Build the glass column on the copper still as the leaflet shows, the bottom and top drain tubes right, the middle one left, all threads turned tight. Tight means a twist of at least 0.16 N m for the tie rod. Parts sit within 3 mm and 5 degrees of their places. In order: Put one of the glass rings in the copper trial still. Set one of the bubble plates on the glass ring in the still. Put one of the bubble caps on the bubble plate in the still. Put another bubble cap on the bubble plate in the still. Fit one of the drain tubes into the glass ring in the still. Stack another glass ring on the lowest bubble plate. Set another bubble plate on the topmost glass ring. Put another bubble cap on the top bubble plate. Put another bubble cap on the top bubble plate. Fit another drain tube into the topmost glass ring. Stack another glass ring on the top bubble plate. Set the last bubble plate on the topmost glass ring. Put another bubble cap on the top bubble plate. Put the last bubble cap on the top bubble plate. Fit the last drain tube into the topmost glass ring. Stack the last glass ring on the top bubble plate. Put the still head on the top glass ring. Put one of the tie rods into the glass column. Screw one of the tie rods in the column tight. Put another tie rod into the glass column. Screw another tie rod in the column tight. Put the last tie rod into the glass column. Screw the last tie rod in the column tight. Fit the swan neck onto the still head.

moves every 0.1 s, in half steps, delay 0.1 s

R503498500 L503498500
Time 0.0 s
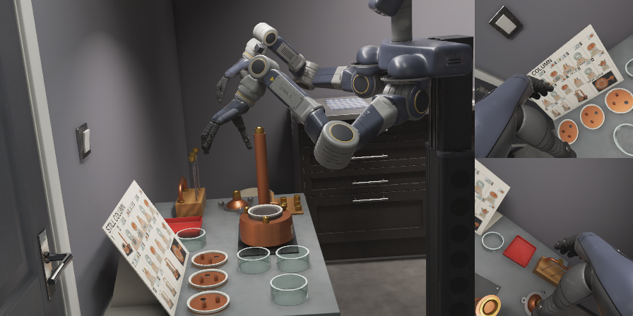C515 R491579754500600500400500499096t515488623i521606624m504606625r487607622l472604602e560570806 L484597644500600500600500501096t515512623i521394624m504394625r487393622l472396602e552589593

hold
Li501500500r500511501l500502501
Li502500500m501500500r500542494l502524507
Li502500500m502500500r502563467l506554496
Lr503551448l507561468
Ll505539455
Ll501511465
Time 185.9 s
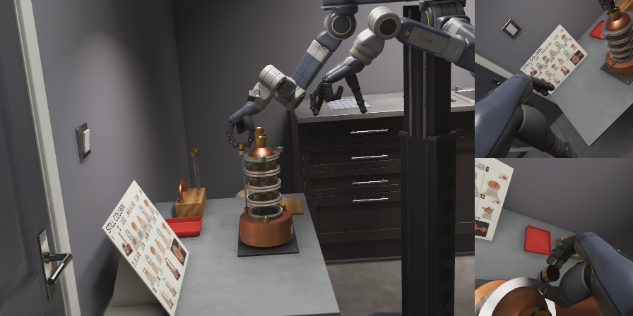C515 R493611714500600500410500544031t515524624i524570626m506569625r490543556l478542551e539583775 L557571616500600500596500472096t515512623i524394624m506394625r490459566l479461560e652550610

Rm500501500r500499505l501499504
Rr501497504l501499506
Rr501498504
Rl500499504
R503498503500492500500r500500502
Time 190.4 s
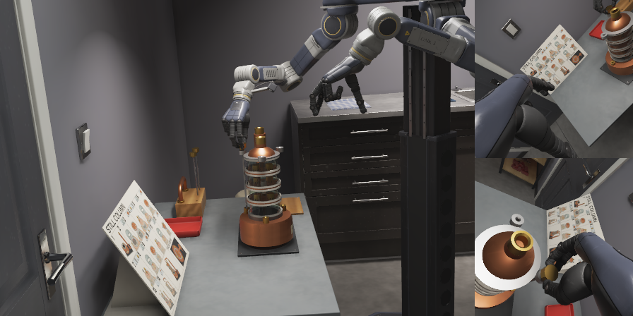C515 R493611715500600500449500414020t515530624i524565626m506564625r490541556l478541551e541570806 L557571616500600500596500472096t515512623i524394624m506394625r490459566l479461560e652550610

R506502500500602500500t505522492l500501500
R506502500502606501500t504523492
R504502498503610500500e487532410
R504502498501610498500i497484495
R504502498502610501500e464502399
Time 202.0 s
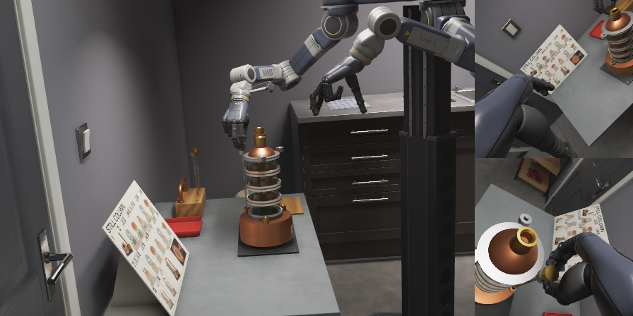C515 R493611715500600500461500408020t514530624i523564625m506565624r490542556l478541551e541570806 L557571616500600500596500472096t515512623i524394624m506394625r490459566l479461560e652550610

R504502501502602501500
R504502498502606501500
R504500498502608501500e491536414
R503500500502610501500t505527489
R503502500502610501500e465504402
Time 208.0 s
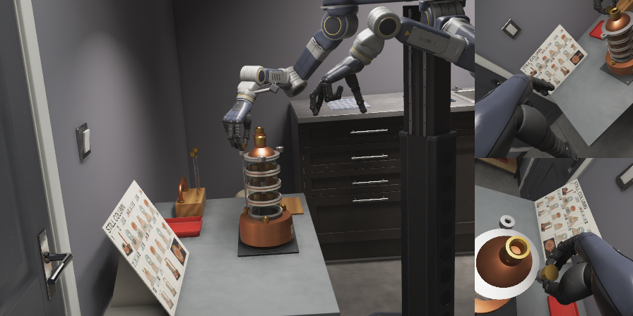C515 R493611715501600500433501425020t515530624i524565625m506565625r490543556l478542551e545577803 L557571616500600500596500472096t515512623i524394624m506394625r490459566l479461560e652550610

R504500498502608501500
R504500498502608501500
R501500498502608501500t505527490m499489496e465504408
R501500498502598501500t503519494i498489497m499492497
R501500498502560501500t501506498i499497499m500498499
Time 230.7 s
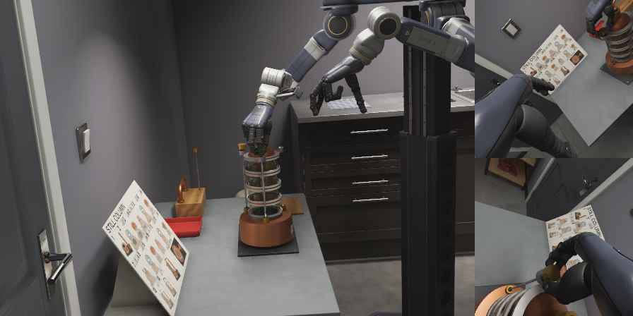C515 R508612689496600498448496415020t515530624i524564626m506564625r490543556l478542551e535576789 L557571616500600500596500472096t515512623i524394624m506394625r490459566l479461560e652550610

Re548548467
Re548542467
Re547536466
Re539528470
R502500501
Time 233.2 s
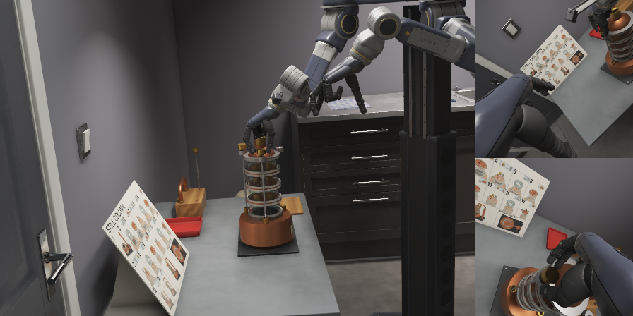C515 R507610688500600500406500534033t515523625i524571625m506570625r490541561l479539555e546586752 L557572615500600500596500472096t515512623i524394624m506394625r490459566l479461560e652550610

Rr500500502
Rl500500502
Rr500500502
Rr500500502l500500502
R502500501500492500500
R502498504500454500500
R502496507501414498500
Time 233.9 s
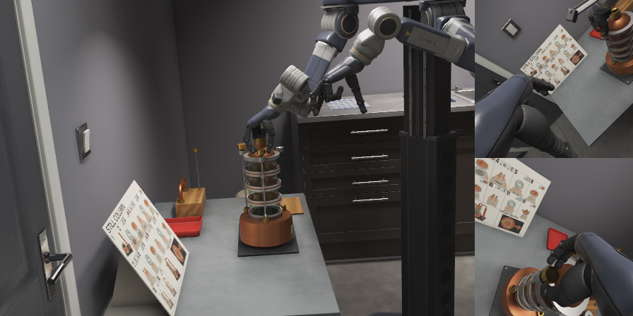C515 R507611688500600500405500531032t515523625i523570625m506570625r490541565l478539559e546587752 L557571615500600500596500472096t515512623i524394624m506394625r490459566l479461560e652550610

R502496507500396500500e524520580
R502496504498392499500
R502498504498392499500
R500498503497392500500e495494553
R499498502497392500500
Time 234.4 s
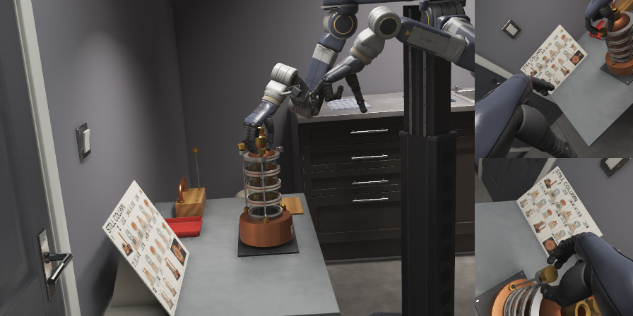C515 R508610689501600501419501441032t515523625i523570625m506570625r490541566l478539559e552591771 L557571616500600500596500472096t515512623i524394624m506394625r490459566l479461560e652550610

R497500503498392499500
R500500503498392499500
R499498504498392499500
R500498503498392499500
R502496501498392499500
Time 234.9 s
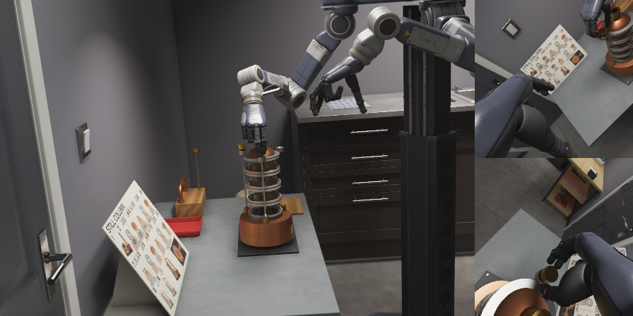C515 R508610688500600501499501400032t515523625i523570625m506570625r490541566l478539559e538581778 L557571616500600500596500472096t515512623i524394624m506394625r490459566l479461560e652550610

R502496501498392499500
R500498500498390499500
R500498500500392500500
R502496501500392500500e467426399
R503496503500392500500
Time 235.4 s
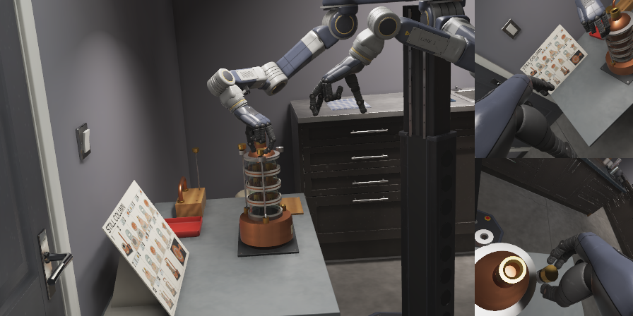C515 R507610688500600500586500450032t515523625i523570625m506570625r490541566l478539559e522564760 L557571616500600500596500472096t515512623i524394624m506394625r490459566l479461560e652550610

R502498501500392500500t500505500i500495500m500496500
R503500503500392500500t500506500m500495500
R503500503500400500500t500506500i500495500e514456428
R500502503500438500500t500505500i500495500m500495500
Rt500507498i500496499m500498499
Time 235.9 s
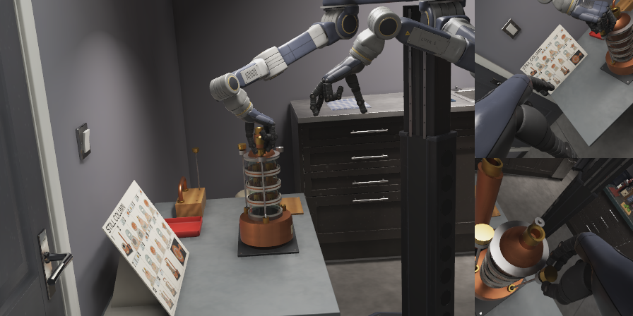C515 R508610688501600500583499556024t515527625i524566626m506566625r490541566l478539559e522549736 L557571615500600500596500472096t515512623i524394624m506394625r490459566l479461560e652550610

R499502504t501519493i499489496m500492496r500500498l501501498
R499502504499508502500t503530488i498484494m500487494r500500497
R500502506500546503500t503530488i497484494m500486494l501500497
R500502506502588501500t504531487i497483494m500485494r500500497l500500498e485520552
R500502506500604500500r500500497l500500498
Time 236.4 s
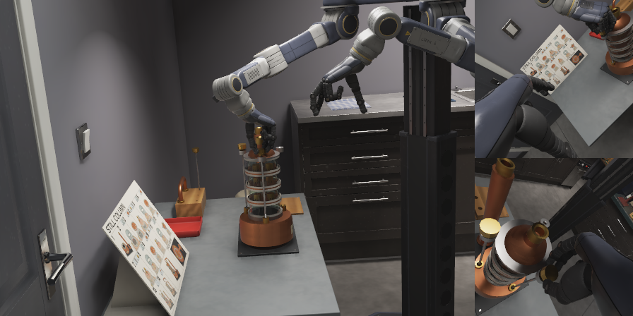C515 R507611688500600500586500551020t514530624i525565625m506565624r490541563l479540557e522549736 L557571615500600500596500472096t515512623i524394624m506394625r490459566l479461560e652550610

R502502507497608500500l500500498
R502502507497610500500r499500497l501501498e501556605
R503502505500610500500t506530488i497484495m499486494l500501498
R503502505500610500500t506528489i497485495r500501497l500501498
R503502505500608500500t506527489i497486495m499487494l500500498
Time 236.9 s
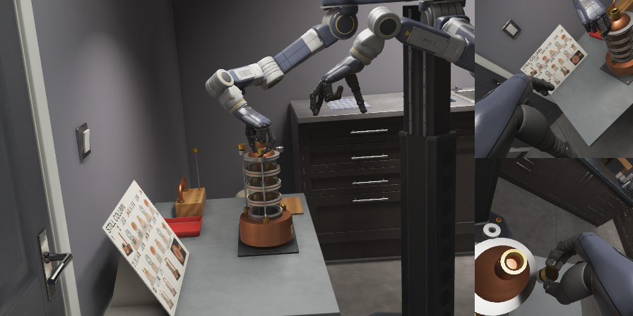C515 R507611688500600500588501453019t513530624i525564625m507565625r490541559l479540554e521562763 L557571616500600500596500472096t515512623i524394624m506394625r490459566l479461560e652550610

R505502504500608500500t506525490m499488495r500501498l500501498e553560576
R505502504500610500500t506525491i497487496
R505502504500610500500r499501499
R504502501499608502500t506525490i497486495
R504502501499608502500r500501499
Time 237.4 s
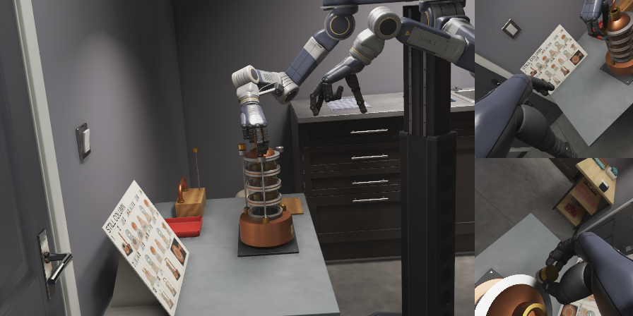C515 R507611689500600501503501400020t515530624i524565625m505565624r490542556l478542551e536579782 L557571616500600500596500472096t515512623i524394624m506394625r490459566l479461560e652550610

R504502501500608500500
R504502498500608500500t504527489i497484495m500488495
R504500498502610501500t504529488i497483494m500487495e515516442
R503500500502610501500t504531487i497482494m500487495
R501502498502610501500t505531487m500486494
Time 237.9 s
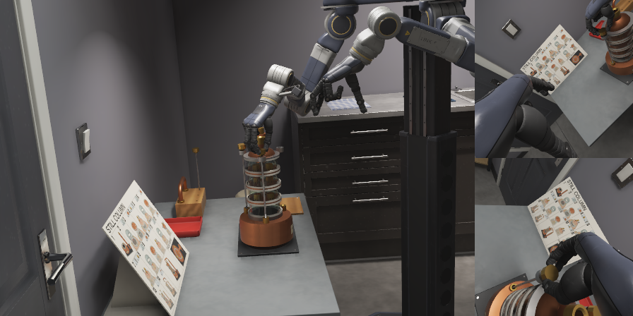C515 R508611689501600500415501447020t516530624i523565625m505564624r490543556l478542551e548589774 L557571616500600500596500472096t515512623i524394624m506394625r490459566l479461560e652550610

R500500500502610501500e474480410
R500500500502602501500t503524491i499487496m500490496
R502500501502562501500t501508498i500495499m500497499
R502500501500522500500t500499500i500501500m500501500
R500500503500504500500t501498500i499502500m500502500
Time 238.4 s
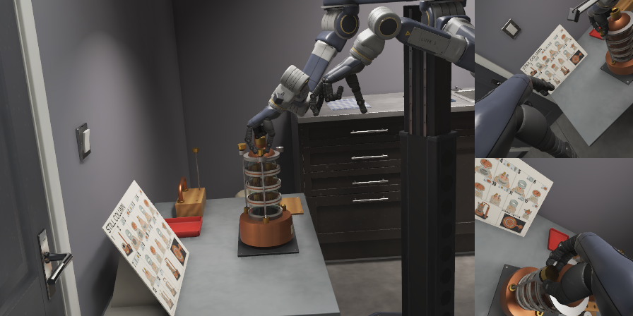C515 R508611688500600500405500532020t515530624i524565625m505564624r490543556l478542551e544585753 L557572615500600500596500472096t515512623i524394624m506394625r490459566l479461560e652550610

Rt501497500i499504500m500503500
Rt501497500i500504500m500504500
Ri500503500
Rt500497500i500501500m501501500r500499502l500499502
Rm501501500r500499504l501498503
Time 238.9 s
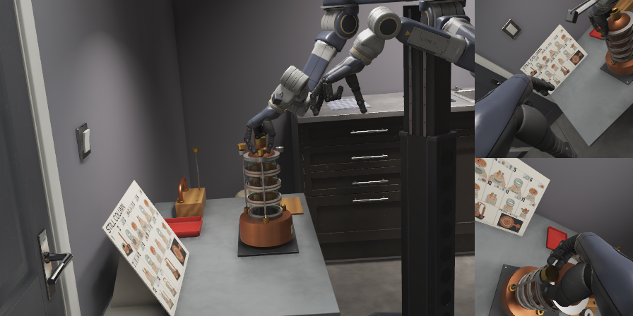C515 R508611688500600500406500534029t515526624i523569625m505568624r490543556l478542551e544585753 L557571616500600500596500472096t515512623i524394624m506394625r490459566l479461560e652550610

Rm501501501r500497505l501498506
Rr500499506l500499504
hold
Rr500501503l500500502
R502498501500492500500r500500502l501499502
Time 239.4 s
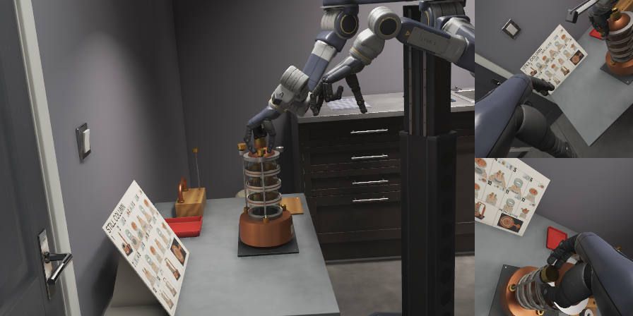C515 R508611688500600500406500534032t515523624i523570625m506570625r490540563l478540557e544585753 L557571616500600500596500472096t515512623i524394624m506394625r490459566l479461560e652550610

R500498503500454500500r500500502l501500502
R500498506498412499500e510518579
R502496507498396499500i501500500r500500501l500500501
R502494507499392502500e517512582
R499496504499390502500
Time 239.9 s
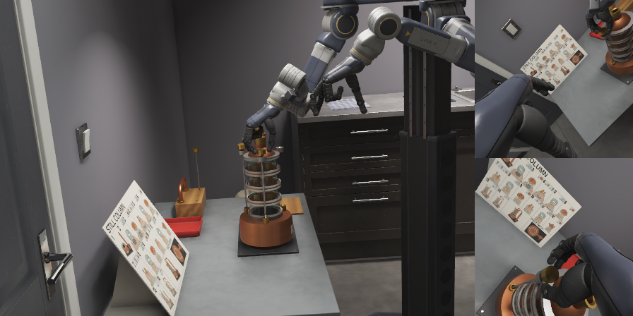C515 R508610688501600501402501479032t515523624i523570625m506570625r490541566l479539559e546588766 L557571615500600500596500472096t515512623i524394624m506394625r490459566l479461560e652550610

R499498502498392499500
R500500500498392499500e469470552
R499500502498392499500
R499500504498392499500
R499498504498392499500
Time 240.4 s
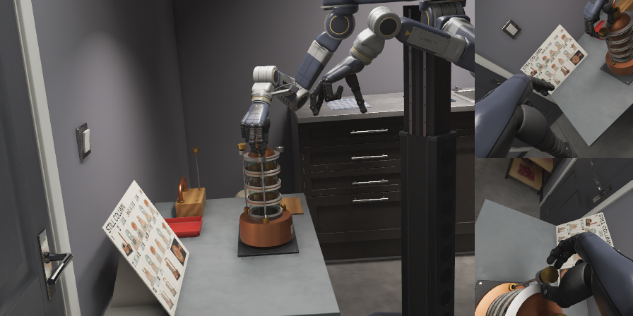C515 R508610688500600502469501405032t515523624i524570625m506570625r490540566l479539560e541583782 L557571616500600500596500472096t515512623i524394624m506394625r490459566l479461560e652550610

R500496503498392499500
R500496500497392497500
R500496500497392497500
R502496501498392499500
R503496500500392500500
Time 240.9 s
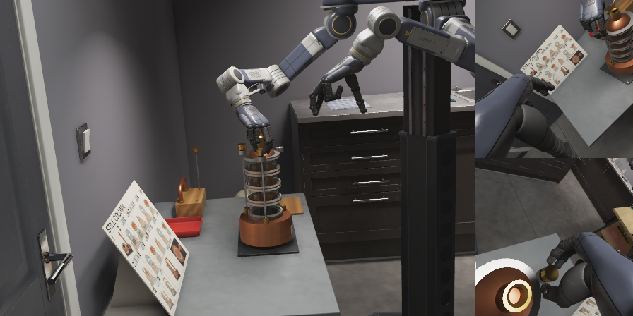C515 R507610689500600500566500425032t515523624i524570625m506570625r490540566l479539560e525568772 L557571616500600500596500472096t515512623i524394624m506394625r490459566l479461560e652550610

R503498500500392500500e472432390
R502498501500392500500
R502498501500392500500t500503500i500496500m500496500
R503500503500392500500t500504500i500495500m500495500
R502500504500400503500i500495500m500495500
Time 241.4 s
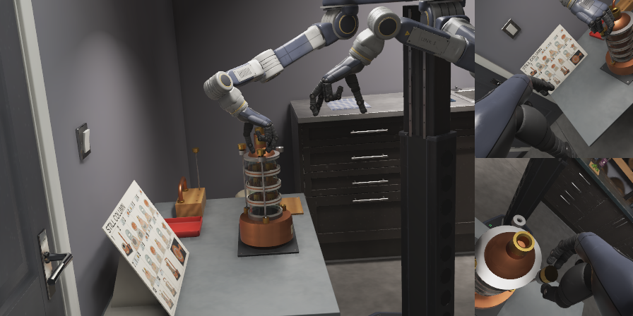C515 R507610688501600500598499520031t515524624i524569625m506569625r490540566l479539560e520552744 L557571616500600500596500472096t515512623i524394624m506394625r490459566l479461560e652550610

R500500503500438503500t500503500i500495500m500495500
R499500504t500503500i499500500m500499500
R498502506500496500500t500504500
R498504506500508500500t501511497i498492498m500494497r500500499l500500499e498492493
R499502504500548500500t502523492i498485495m500486494r500500497l501500497
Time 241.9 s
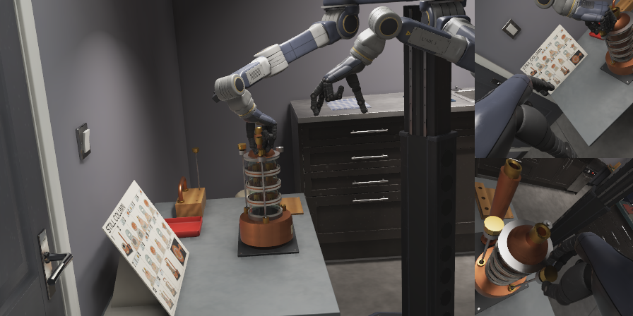C515 R508610688500600500577500563024t515527624i524566626m506565626r490540566l479539560e522548734 L557571615500600500596500472096t515512623i524394624m506394625r490459566l479461560e652550610

R500500503500588500500t504532486i498480493m499481491
R500502506500604500500t504531487r500500497l501501497
R500500506499608502500i497482494m499482492r500500497l501501497e490546599
R500500506499610502500
R502500504500610500500t505528488i496483494m501484493r500500497l500500498
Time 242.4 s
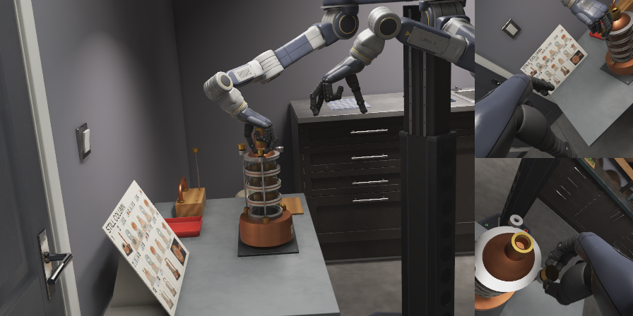C515 R507611688500600500600500493019t514530624i525564625m505564625r490540562l479540556e519555751 L557571615500600500596500472096t515512623i524394624m506394625r490459566l479461560e652550610

R503500505498610499500t504526490i497484495m501485494l500500498e530562601
R503502505497610500500t504524491i497485495m501486494r500501497l500500498
R503502505500608500500t504523492i497486496m500487495l500501498
R503502505500608500500t504521492i497487496r499501498
R505502504502610501500t504520493m500488495r499501498e559550545
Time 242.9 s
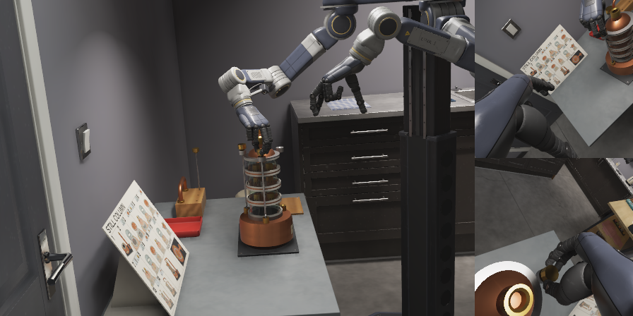C515 R507611689500600500544500410019t514530624i524564625m506564625r491541558l479540552e528572777 L557571616500600500596500472096t515512623i524394624m506394625r490459566l479461560e652550610

R503502503500610500500t504519494i498488496l500501499
R504502501499608502500t504520493i498487496r500501499
R504500501500608500500r500501499
R504500501500610500500
R504500501502610501500e516520440
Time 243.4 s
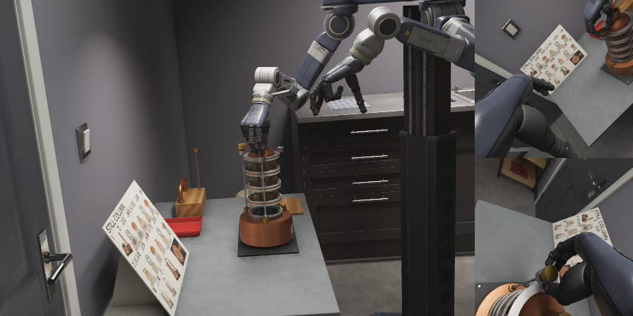C515 R507611689501600500444500417020t514529624i525564625m506564625r490542556l478542551e545586781 L557571616500600500596500472096t515512623i524394624m506394625r490459566l479461560e652550610

R503500500502608501500
R503500500502608501500t504522493
R503500500502610501500e475482406
R503500500502602501500t504517495i497491497m499491497
R503498500502564501500t501506499i499497499m500497499
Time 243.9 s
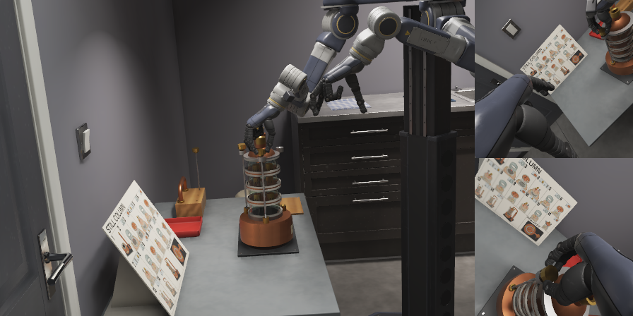C515 R508611688500600500400500506020t514529624i525563625m506563625r490543556l478542551e544587761 L557571616500600500596500472096t515512623i524394624m506394625r490459566l479461560e652550610

R503498500500522500500t500499500i500501500m500501500
Rt500498500i501502500m501502500
Rt501497500i500503500m501503500
Rt501496500i500504500m500503500
Ri499505500m500504500r500500503l500499504
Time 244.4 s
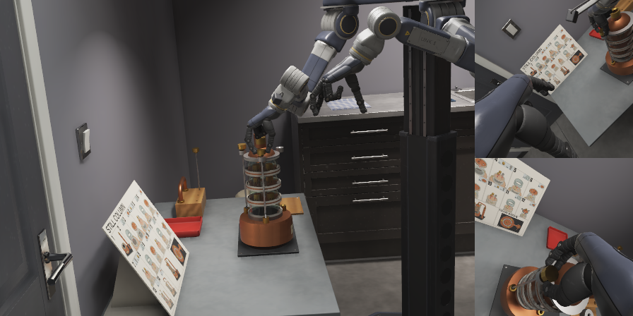C515 R508611688500600500406500534024t514527624i525566626m506566625r490543556l478542551e543585753 L557571616500600500596500472096t515512623i524394624m506394625r490459566l479461560e652550610

R500500503i499503500r500499504l500499503
Rr500498507l501498506
Rr500499504l500499503
Rr500500504l500500503
Rr500500502l500500502
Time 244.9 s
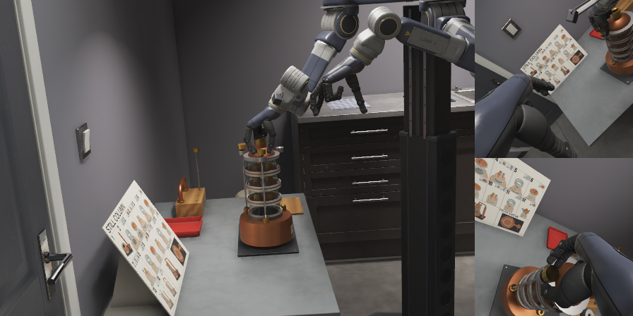C515 R508611688500600500406500534032t514523624i524570626m507571626r490541562l479540556e543585753 L557571615500600500596500472096t515512623i524394624m506394625r490459566l479461560e652550610

Rr500500502
Rr500500502
Rr500500502l501500501
R500498503500476500500r500499501
R500496503500432500500e504512561
R500496506500402500500
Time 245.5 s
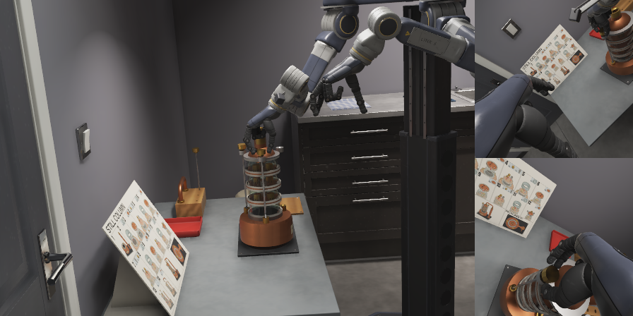C515 R508611688500600500402500519033t514523624i524570626m507571626r490540566l479539559e544585755 L557572615500600500596500472096t515512623i524394624m506394625r490459566l479461560e652550610

R502496507500392500500e519514589
R503496505498390499500
R500498503497392500500e499494570
R499500502497392500500
R499500502500392500500
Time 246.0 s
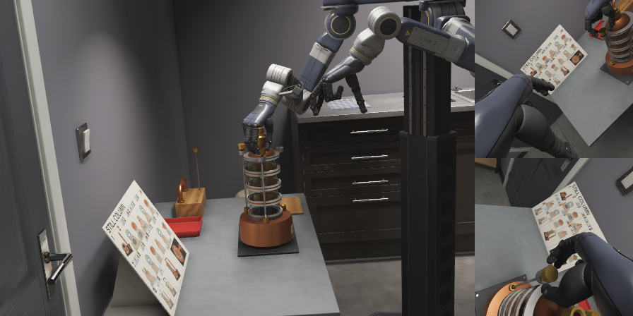C515 R508610689500600501433501426033t514523624i524570626m507571626r490540566l479540559e546587777 L557571616500600500596500472096t515512623i524394624m506394625r490459566l479461560e652550610

R499498502498392499500
R499498504498392499500
R499498504498392499500
R502496501498392499500
R501494498497392497500
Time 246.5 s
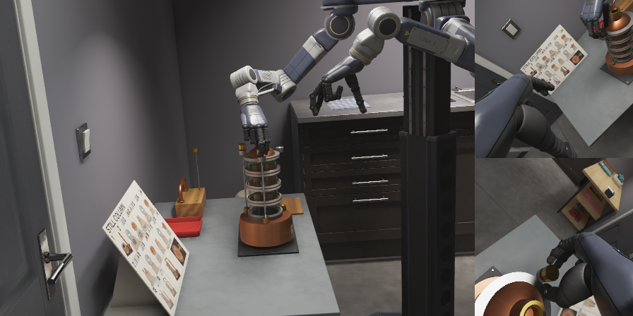C515 R507611689499600501530501405033t514523624i524570626m507571626r490540566l479540559e532575781 L557571616500600500596500472096t515512623i524394624m506394625r490459566l479461560e652550610

R501496498498392499500
R501498498500392500500e453432403
R502498501500392500500
R502496501500392500500
R503498503500392500500
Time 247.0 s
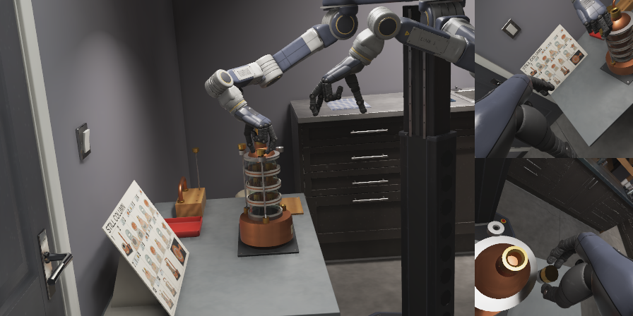C515 R507611688500600500598500478033t514523624i524570626m507571626r490540566l479540559e519559759 L557571616500600500596500472096t515512623i524394624m506394625r490459566l479461560e652550610

R503500503500392500500t501504501i500494500m500494500
R502500501500392500500e520456407
R500500503502416501500t500504500i500494500m500494500
R499500504502460501500t500506500i499499500m500495500
R499502504t500507498i499495498m500496498
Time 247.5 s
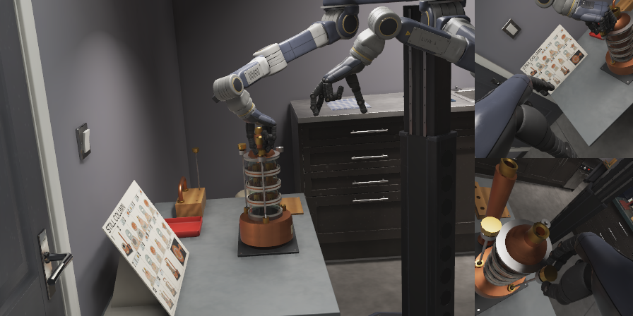C515 R508611688501600500578500562024t515527625i524566626m507565626r490540566l479540559e522547735 L557571615500600500596500472096t515512623i524394624m506394625r490459566l479461560e652550610

Rt502520494i498489497m499491496r500501498l500500498
R498502506499526502500t503530488i498483494m499486493r500500497
R498502506500570503500t504531487i497482494m499485493r500500497l500500497
R500502506502600501500t505531487i497481494m499484493r500500497e483528570
R500502506500608500500i497482494r500500497l501501498
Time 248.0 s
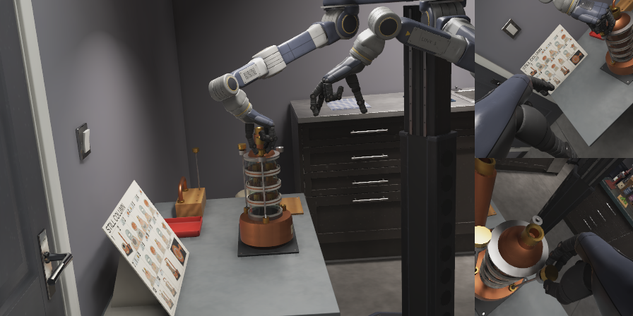C515 R507611688500600500594500534019t513530624i524565625m506564625r490540563l479540556e521549738 L557571615500600500596500472096t515512623i524394624m506394625r490459566l479461560e652550610

R502502507498610499500t506529488r500500497l501501498
R502502507497610500500t505527489i497483494m501486494r500500497l500501498e508558611
R503502505499610502500t505525491i497485495m501488495l500500498
R503502505500612500500t505523492i498486496m501489496r500501497l500500498
R503502505498612499500t506522492i498487496l500501498e546558591
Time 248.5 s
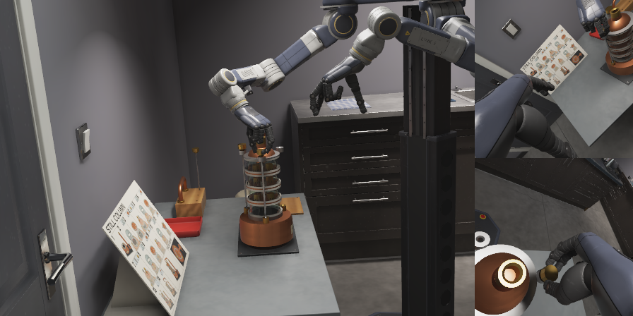C515 R507611688499600501577501436019t513530624i524564625m506564625r490540559l479541553e521563766 L557571616500600500596500472096t515512623i524394624m506394625r490459566l479461560e652550610

R503502505498610499500t506521493m500490496
R505502504500608500500t506520493i497488496r500501499l500501499
R505504504500606500500t505519494
R506502502498606499500t505519494r499501499
R506502502500606500500t505522493i498487496m500489496r499501499
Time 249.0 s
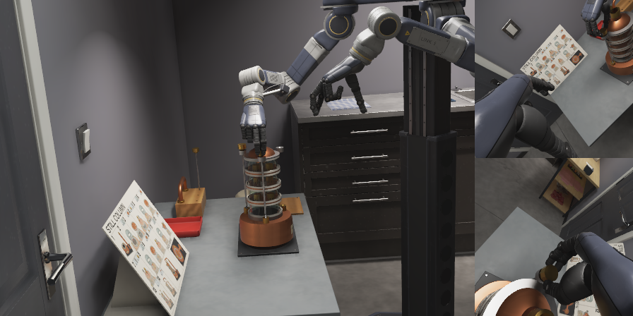C515 R507611689500600501485501401020t514530624i524565625m506564625r490542556l478542551e535578784 L557571616500600500596500472096t515512623i524394624m506394625r490459566l479461560e652550610

R506502500500606500500t506524492i498486496
R506502500500608500500t506525491i497485495m500488495
R506502500499608502500t506525491r500501500e513518435
R504502498499610502500i497486496
R504502498500610500500t506524492m499489496
